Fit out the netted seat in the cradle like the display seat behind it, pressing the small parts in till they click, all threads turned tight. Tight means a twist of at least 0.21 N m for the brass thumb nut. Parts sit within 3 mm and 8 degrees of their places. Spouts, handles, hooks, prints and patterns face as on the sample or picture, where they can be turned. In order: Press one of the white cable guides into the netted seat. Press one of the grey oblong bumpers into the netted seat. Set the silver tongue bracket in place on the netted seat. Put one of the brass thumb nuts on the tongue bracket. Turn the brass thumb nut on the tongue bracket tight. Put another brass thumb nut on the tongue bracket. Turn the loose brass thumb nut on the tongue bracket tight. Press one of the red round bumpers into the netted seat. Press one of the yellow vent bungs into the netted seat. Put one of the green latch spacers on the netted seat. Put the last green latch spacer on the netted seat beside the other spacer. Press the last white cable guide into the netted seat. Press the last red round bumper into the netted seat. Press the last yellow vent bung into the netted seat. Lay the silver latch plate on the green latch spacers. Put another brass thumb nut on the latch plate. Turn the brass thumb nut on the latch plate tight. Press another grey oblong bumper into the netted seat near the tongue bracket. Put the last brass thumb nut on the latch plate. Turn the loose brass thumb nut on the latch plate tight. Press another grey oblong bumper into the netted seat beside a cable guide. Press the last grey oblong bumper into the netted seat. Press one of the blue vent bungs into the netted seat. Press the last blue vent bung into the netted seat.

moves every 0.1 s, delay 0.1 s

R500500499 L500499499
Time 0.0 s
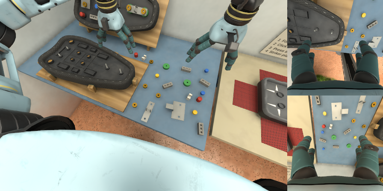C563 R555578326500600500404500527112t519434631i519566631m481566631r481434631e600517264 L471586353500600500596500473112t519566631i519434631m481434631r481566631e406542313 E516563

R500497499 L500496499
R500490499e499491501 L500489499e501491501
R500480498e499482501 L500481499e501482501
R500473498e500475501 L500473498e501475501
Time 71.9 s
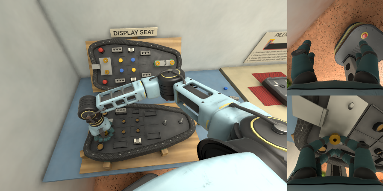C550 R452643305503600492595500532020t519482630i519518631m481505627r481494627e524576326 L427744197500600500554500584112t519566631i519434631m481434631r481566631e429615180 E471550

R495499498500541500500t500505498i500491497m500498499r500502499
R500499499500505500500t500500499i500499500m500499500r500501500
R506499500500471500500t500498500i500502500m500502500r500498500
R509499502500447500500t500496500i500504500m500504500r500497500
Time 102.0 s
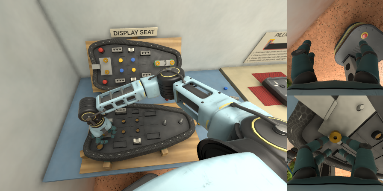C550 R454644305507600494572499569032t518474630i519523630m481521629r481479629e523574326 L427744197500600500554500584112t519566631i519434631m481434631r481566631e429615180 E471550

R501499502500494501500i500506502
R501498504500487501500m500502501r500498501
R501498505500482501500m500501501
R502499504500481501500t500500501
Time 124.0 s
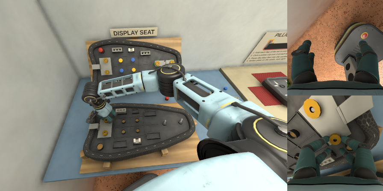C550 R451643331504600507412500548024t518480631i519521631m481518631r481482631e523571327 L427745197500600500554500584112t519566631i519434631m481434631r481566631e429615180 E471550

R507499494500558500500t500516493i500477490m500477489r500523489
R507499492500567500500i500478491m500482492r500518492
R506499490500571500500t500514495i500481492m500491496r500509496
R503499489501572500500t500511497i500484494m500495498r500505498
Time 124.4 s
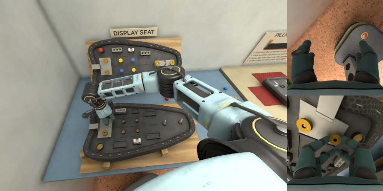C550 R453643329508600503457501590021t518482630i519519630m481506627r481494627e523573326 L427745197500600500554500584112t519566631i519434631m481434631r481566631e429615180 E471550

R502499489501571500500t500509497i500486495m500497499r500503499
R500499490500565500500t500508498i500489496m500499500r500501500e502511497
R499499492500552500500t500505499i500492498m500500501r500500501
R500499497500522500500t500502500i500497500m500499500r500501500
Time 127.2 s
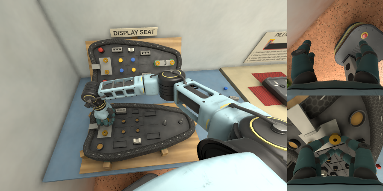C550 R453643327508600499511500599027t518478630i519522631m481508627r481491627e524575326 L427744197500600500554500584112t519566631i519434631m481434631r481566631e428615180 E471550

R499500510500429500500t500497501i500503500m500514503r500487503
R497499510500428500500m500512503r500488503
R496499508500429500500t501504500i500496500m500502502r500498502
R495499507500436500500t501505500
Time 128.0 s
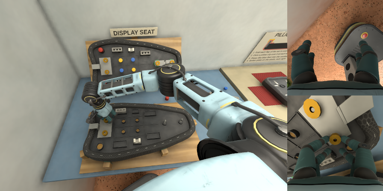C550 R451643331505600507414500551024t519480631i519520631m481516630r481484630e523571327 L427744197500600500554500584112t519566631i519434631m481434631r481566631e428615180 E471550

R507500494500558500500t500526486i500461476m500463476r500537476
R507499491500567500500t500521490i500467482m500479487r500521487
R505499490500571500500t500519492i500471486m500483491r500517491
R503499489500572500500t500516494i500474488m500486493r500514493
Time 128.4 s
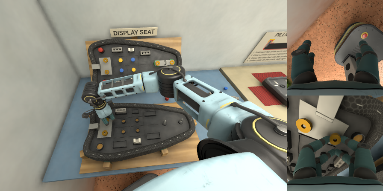C550 R453643329508600502466500594020t519482630i519518630m481505626r481495626e523573326 L427744197500600500554500584112t519566631i519434631m481434631r481566631e428615180 E471550

R502499489500571500500t500515495i500476490m500488495r500511495e502511497
R500499490500564500500t500513496i500479492m500491496r500509496e502511497
R499499492500555500500t500511496i500482493m500494497r500506497
R499499495500537500500t500509498i500485495m500497499r500503499
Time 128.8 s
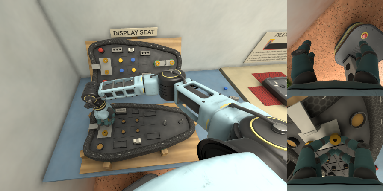C550 R453643326508600497531500595021t519482630i519519631m481505627r481494627e524576325 L427745197500600500554500584112t519566631i519434631m481434631r481566631e429615180 E471550

R500499497t500506498i500489496m500501500r500501500
Rt500505499i500491498m500502501r500498501
Rt500504499i500493498m500503501r500497501
Rt500503499i500495498m500504501r500496501
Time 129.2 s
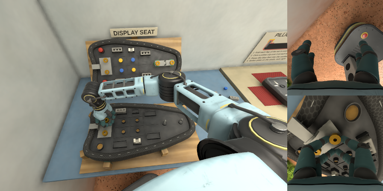C550 R452643325507600495553500585023t519481631i519520631m481508628r481492628e524577325 L427744197500600500554500584112t519566631i519434631m481434631r481566631e429615180 E471550

Ri500495499m500504502r500495502
R502500500500492500500t500501500i500497500m500501501r500499501
R503500502500478500500t500501500i500499500m500498499r500502499
R503499505500461500500t500498500i500502500m500499499r500501499
R502499507500446500500t500496500i500504500m500502499r500498499
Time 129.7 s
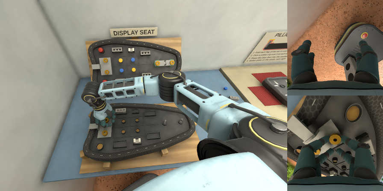C550 R453643325508600496542500591024t519480631i519520631m481510629r481490629e524576325 L427744197500600500554500584112t519566631i519434631m481434631r481566631e429615180 E471550

R501499509500436500500t500493500i500506500m500511501r500489501
R500500509500430500500t500496500i500504500m500512502r500488502
R499499510500428500500t500499500i500501500m500511502r500489502
R497499509500428500500m500507501
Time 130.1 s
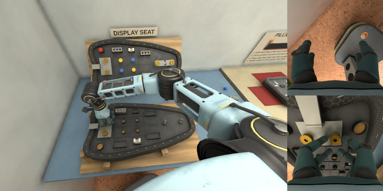C550 R453643328508600501482500598035t519475631i519525631m481517629r481483629e523574326 L427744197500600500554500584112t519566631i519434631m481434631r481566631e429615180 E471550

R496499508500432500500t500505500i500494500m500498501r500502501
R495499506500440500500r500503501
Rt500505500i500494499r500504500
R500500500500495500500t500503499i500494498m500495499r500505499
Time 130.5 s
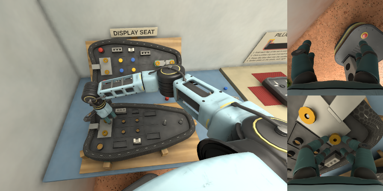C550 R451643331505600507419501558027t519478631i519522631m481520631r481480631e523571326 L427744197500600500554500584112t519566631i519434631m481434631r481566631e429615180 E471550

R504499497500526500500t500515494i500475489m500477490r500523490
R507499494500550501500t500525487i500462477m500464478r500536478
R507499492500563501500t500526487i500461476m500468478r500533478
R506499490500569500500t500523490i500464480m500479487r500521487
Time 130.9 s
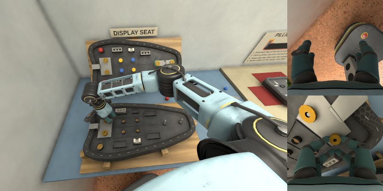C550 R452644330506600505433500574020t519482630i519518630m481505626r481495626e523572326 L427744197500600500554500584112t519566631i519434631m481434631r481566631e429615180 E471550

R504499489500571500500t500521491i500467483m500482490r500518490
R502499489500572500500t500519493i500469485m500485492r500516492
R501499489500568500500t500518494i500471487m500486493r500514493e502512497
R499499491500561500500t500516494i500474488m500488494r500512494
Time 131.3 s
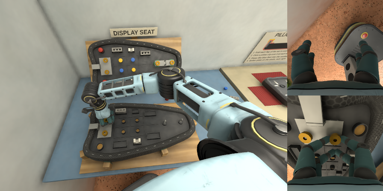C550 R453644327508600500495500600020t518482630i519518631m481505626r481495626e523574326 L427744197500600500554500584112t519566631i519434631m481434631r481566631e428615180 E471550

R500499494t500508497i500486495m500494497r500506497
R501499499500506500500t500500499i500499500m500500499r500500499
R502499503500474500500t500498500i500502500m500502500r500498500
R503499507500450500500t500496500i500504500m500504500r500496500
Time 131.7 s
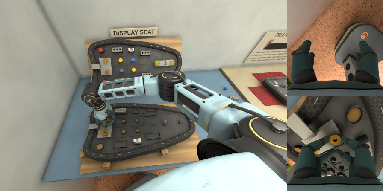C550 R453643325508600497540500592023t518481630i519520631m481507627r481493627e524576325 L427744197500600500554500584112t519566631i519434631m481434631r481566631e429615180 E471550

R502499509500436500500t500494501i500505500m500510502r500490502
R500500510500430500500t500494501i500505500m500513503r500487503
R498500509500429500500t500498500i500502499m500513503r500488503
R496500509500428500500i500501499r500491502
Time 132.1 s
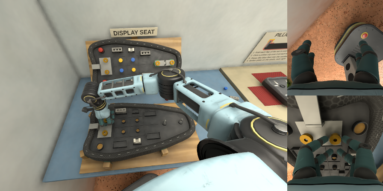C550 R453643328508600501482500598033t518475631i519524631m481514628r481485628e523574326 L427744197500600500554500584112t519566631i519434631m481434631r481566631e428615180 E471550

R496499507500432500500t500504500i500495500m500499502r500500502
R495499506500439500500i500496500m500498501
R498499503500462500500t500504501m500497501
R501499500500495500500t500504500i500496500m500498500r500502500
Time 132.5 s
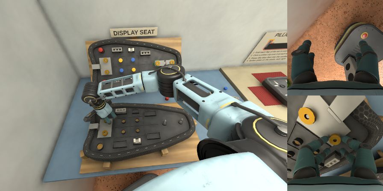C550 R451643331505600507415500553027t518478631i519522631m481519631r481481631e523571327 L427744197500600500554500584112t519566631i519434631m481434631r481566631e429615180 E471550

R504499497500527500500t500509497i500486496m500486495r500514495
R506499495500550500500t500520491i500469486m500469485r500530485
R507500493500563500500t500526487i500461477m500463477r500537477
R506499491500569500500t500521490i500467482m500478487r500522487
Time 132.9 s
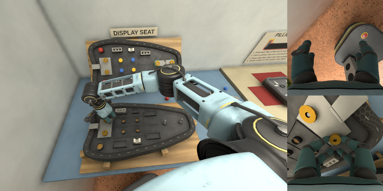C550 R451643330506600506426500568021t518481630i519519631m481507627r481493627e523572326 L427744197500600500554500584112t519566631i519434631m481434631r481566631e429615180 E471550

R505499489500572500500t500516493i500474487m500486492r500514492
R503499489500572500500t500512496i500479491m500491496r500509496
R501499489500568500500t500510497i500482493m500495498r500506498
R500499491500561500500t500508497i500485494m500497498r500504498e502511497
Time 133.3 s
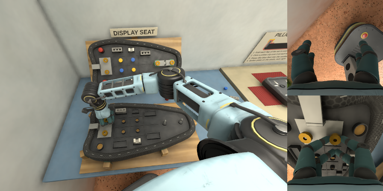C550 R453644327509600499506500600021t518482630i519518631m481506627r481494627e524575326 L427744197500600500554500584112t519566631i519434631m481434631r481566631e429615180 E471550

R500499494500538500500t500505499i500492498m500498499r500502499
R501499498500506500500t500501500i500499500m500499500r500501500
R502499503500473500500t500498500i500502500m500501500r500498500
R503500506500450500500t500496500i500504500m500503500r500496500
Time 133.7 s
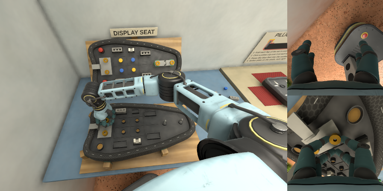C550 R453643325508600496540500592023t518480631i519520631m481507627r481493628e524576325 L427745197500600500554500584112t519566631i519434631m481434631r481566631e429615180 E471550

R502500509500437501500t500494500i500505500m500511501r500489501
R500500510500431500500t500496500i500505499m500513502r500487502
R498499510500428500500i500502500m500513503r500488503
R496499509500428500500m500509502r500491502
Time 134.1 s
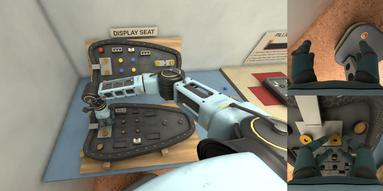C550 R453644328508600502473500596034t518475631i519525631m481517629r481483629e523574326 L427745197500600500554500584112t519566631i519434631m481434631r481566631e429615180 E471550

R496499507500432500500t500504501i500496501m500499502r500501502
R495499506500439500500i500495500m500498501r500503501
R497499503500462500500t500504501i500495500m500497501
R501500500500495500500t500504499i500493499m500495499r500505499
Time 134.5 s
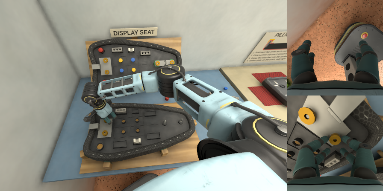C550 R451644331505600507415500553027t518478631i519522631m481520631r481481631e523571326 L427745197500600500554500584112t519566631i519434631m481434631r481566631e429615180 E471550

R504499497500527500500t500515494i500478491m500478491r500521491
R507499495500550500500t500524489i500466482m500467482r500533482
R507499493500563500500t500522490m500473484r500527484
R506499491500569500500t500519492i500472486m500485492r500515492
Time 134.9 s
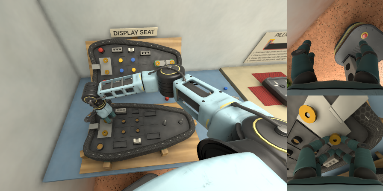C550 R452644330506600506426501568021t518481630i519518631m481505626r481494626e523572326 L427744197500600500554500584112t519566631i519434631m481434631r481566631e429615180 E471550

R505499489500572500500t500516494i500476489m500489495r500510495
R503499489500572500500t500514496i500479492m500492497r500508497
R501499489500568500500t500512497i500481493m500494498r500506498
R500499491500561500500t500510497i500483494m500496499r500504499e502511497
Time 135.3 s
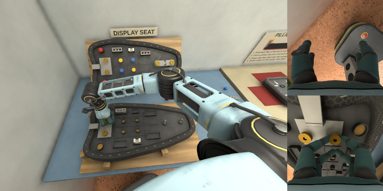C550 R453644327509600499506500600021t518482631i519519631m481506627r481494627e524575326 L427744197500600500554500584112t519566631i519434631m481434631r481566631e429615180 E471550

R500499494500538500500t500505498i500491497m500498499r500502499
R501499499500506500500t500500499i500500499m500500499r500500499
R502499503500473500500t500498500i500502500m500502500r500498500
R503499506501450500500t500496500i500504500m500504500r500496500
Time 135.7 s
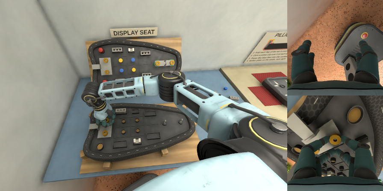C550 R453644325508600496540500592024t518480631i519520631m481507627r481493627e524577325 L427745197500600500554500584112t519566631i519434631m481434631r481566631e429615180 E471550

R502499509500437501500t500494500i500505500m500511502r500490502
R500500510500431500500t500496500i500505500m500513503r500487503
R498500510500429500500i500502500m500512503r500488503
R496499509500428500500m500509502r500491502
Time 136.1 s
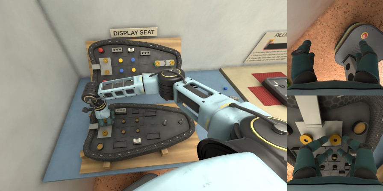C550 R453644328508600502473500596034t518475631i519525631m481517629r481483629e523574326 L427745197500600500554500584112t519566631i519434631m481434631r481566631e429615180 E471550

R496499507500432500500t500504500i500495500m500499501r500501501
R495499505500439500500r500503501
Rt500504500i500495500
R501500500500494500500t500504500i500496500
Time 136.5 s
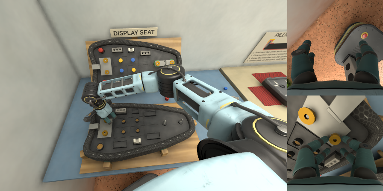C550 R451644331505600507419500559028t518478631i519522631m481520631r481480631e523572326 L427745197500600500554500584112t519566631i519434631m481434631r481566631e429615180 E471550

R504499498500527500500t500514495i500478491m500479491r500521491
R507499495500550500500t501527487i500460476m500461476r500539475
R507499493500564500500t501531482i500455467m500459469r500541468
R506499491500569500500t500525487i500462476m500475483r500525482
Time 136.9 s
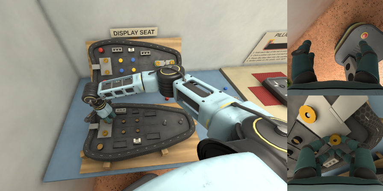C550 R452644330507600505433500574020t519482630i519518630m481505626r481495626e523573326 L427745197500600500554500584112t519566631i519434631m481434631r481566631e429615180 E471550

R505499490500571500500t500520491i500468482m500482489r500519489
R503499489500572500500t499517493i500471485m500485491r500515491
R501499489500568500500t500516494i500473487m500487493r500513493e503512497
R500499491500561500500t500514494i500475488m500489494r500512493
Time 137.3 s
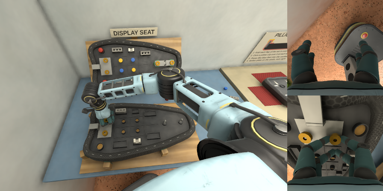C550 R453644327509600500495500600020t519482630i519518630m481505626r481495626e523574326 L427745197500600500554500584112t519566631i519434631m481434631r481566631e429615180 E471550

R500499493500546500500t500513495i500477490m500490495r500511495
R500499495500528500500i500478490m500491495r500509495
Rt500513496i500479491m500492496r500509496
Rt500512496
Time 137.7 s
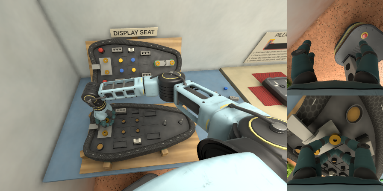C550 R452644325507600495550500586021t519481630i519518630m481505626r481494627e524577325 L427745197500600500554500584112t519566631i519434631m481434631r481566631e429615180 E471550

Rr500508496
Ri501480492m500493497
R501499499500497500500t500509497i500485494m500495497r500506497
R502499501501485500500t500503499i500495498m500498499r500502499
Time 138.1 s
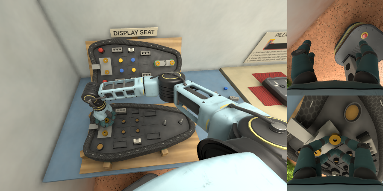C550 R452644325507600495554500584021t519481630i519518630m481506627r481494627e524578325 L427745197500600500554500584112t519566631i519434631m481434631r481566631e429615180 E471550

R503499503501469500500t500499500i500501500m500501500r500499500
R503499506500452501500t500497500i500503500m500503500r500497500
R502499508500439501500t500495500i500504500m500505500r500495500
R501499510500432500500m500504500
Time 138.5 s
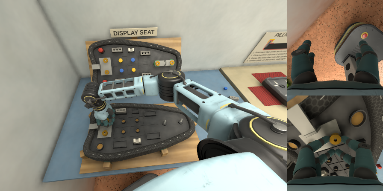C550 R453644326508600498521500598026t519479630i519522631m481508627r481492627e524576325 L427745197500600500554500584112t519566631i519434631m481434631r481566631e429615180 E471550

R500500510500429500500t500499500
R497499509500428500500m500507502r500492502
R496499508500429500500t500503501i500496500m500507504r500493504
R495499507500436500500
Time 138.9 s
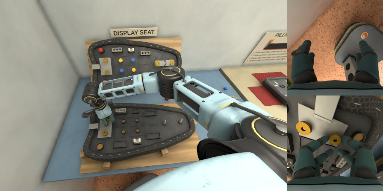C550 R452644329507600504445500583031t519477630i519524631m481514628r481486628e523573326 L427745197500600500554500584112t519566631i519434631m481434631r481566631e429615180 E471550

R495499505500448500500t500503501
R499500502500478500500t499500500i500499500
R503500499500511500500t500513495i500480492m500481492r500519492
R506499496500540500500t500525488i500464480m500464479r500536479
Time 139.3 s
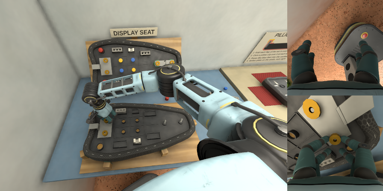C550 R451644331504600507414500551023t518480630i519519630m481515630r481485630e523571326 L427745197500600500554500584112t519566631i519434631m481434631r481566631e429615180 E471550

R507499493500558500500t500529485i500459473m500462473r500539473
R507499491500567500500t500524488i500464478m500476484r500524484
R506499490500571500500t500523490i500466482m500479487r500521487
R503499489500572500500t500520492i500470485m500482490r500518490
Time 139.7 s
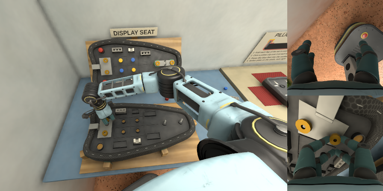C550 R453644328508600503466500594020t518482629i519518630m481505626r481495626e523573326 L427745197500600500554500584112t519566631i519434631m481434631r481566631e429615180 E471550

R502499489500571500500t500518493i500472486m500484491r500516491
R500499490500564500500t500516494i500474488m500486493r500514493e502511497
R499499492500552500500t500511496i500481492m500491495r500510495
R500499496500522500500t500504499i500493498m500497499r500503499
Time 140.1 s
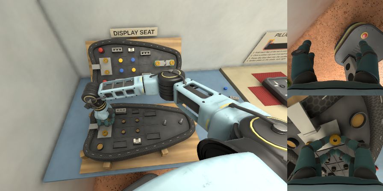C550 R453644325508600497538500593020t518482630i519518630m481505627r481494627e524576325 L427745197500600500554500584112t519566631i519434631m481434631r481566631e429615180 E471550

R502499501500489500500t500499500i500501500m500501500r500499500
R503499505500460500500t500497500i500503500m500503500r500497500
R503499508500442500500t500495500i500504500m500504500r500496500
R501499509500433500500t500493500i500505500m500512502r500488502
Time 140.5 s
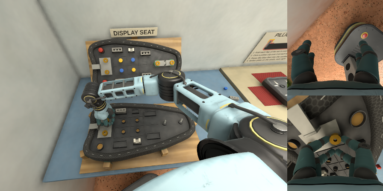C550 R453644327508600499511500599027t518479630i519522631m481508627r481492627e524575326 L427745197500600500554500584112t519566631i519434631m481434631r481566631e429615180 E471550

R499500510500430500500t500497501m500514503r500486503
R497499509500428500500i500502500m500512503r500488503
R496499508500429500500t500503500i500496500m500502502r500498502
R495499506500435500500t500504500
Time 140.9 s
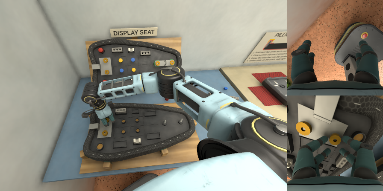C550 R452644330507600505437500577033t518476631i519524631m481521630r481479630e523572326 L427745197500600500554500584112t519566631i519434631m481434631r481566631e429615180 E471550

R496499505500448500500t500504500m500497501
R499500502500478500500t500504501i500496501
R502500499500511500500t500503499i500495499m500495499r500505499
R506500496500540500500t500516494i500475490m500475489r500525489
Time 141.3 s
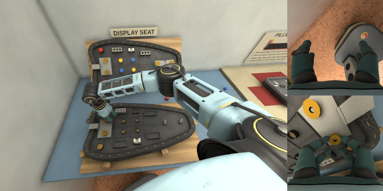C550 R451644331505600507414500551024t518480631i519520631m481517631r481482631e523571326 L427745197500600500554500584112t519566631i519434631m481434631r481566631e429615180 E471550

R507500493500558500500t500527486i500460476m500461475r500539475
R507499491500567500500i500462477m500468479r500532479
R506499490500571500500t501522491i500467483m500480488r500521488
R504499489500572500500t501517493i500473487m500486492r500515492
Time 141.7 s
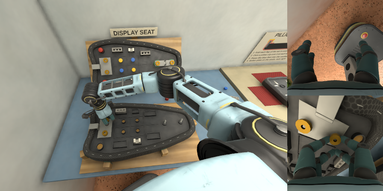C550 R453644328508600503466500594020t518482630i519518631m481505626r481495626e523573326 L427744197500600500554500584112t519566631i519434631m481434631r481566631e429615180 E471550

R502499489500571500500t500514495i500477490m500489495r500511495e502512497
R500499490500565500500t500512496i500480492m500492496r500508496
R499499492500552500500t500508498i500486495m500495498r500505498
R500499496500522500500t500503499i500495498m500498499r500502499
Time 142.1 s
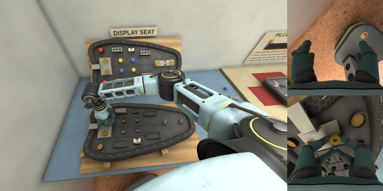C550 R453644326508600497532500595021t518482630i519519631m481506627r481494627e524576325 L427744197500600500554500584112t519566631i519434631m481434631r481566631e429615180 E471550

R502499501500489500500t500499500i500501500m500501500r500499500
R503499505500460500500t500497500i500503500m500503500r500497500
R502499508500442500500t500495500i500504500m500504500r500496500
R501499509500433500500t500494500i500505500m500512502r500488502
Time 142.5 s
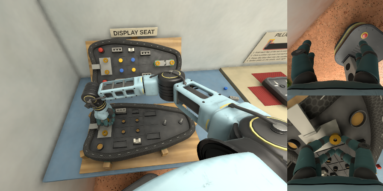C550 R453644327509600499511500599027t519478630i519522631m481509627r481491627e523575326 L427744197500600500554500584112t519566631i519434631m481434631r481566631e428615180 E471550

R499500510500429500500t500497500i500503500m500513503r500486503
R497500509500428500500m500512503r500488503
R496500508500429500500t500504501i500495500m500502502r500498502
R495499507500436500500i500495500
